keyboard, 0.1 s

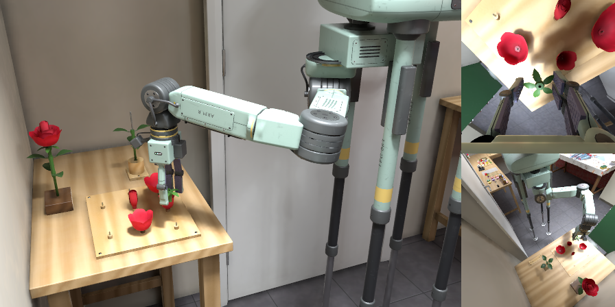R -158 541 981, 0 100 0, 26 0 97, 53. Base. Camera 635, -1 41 91, 100 1 0

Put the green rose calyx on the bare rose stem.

> a11 r13 w16 x2
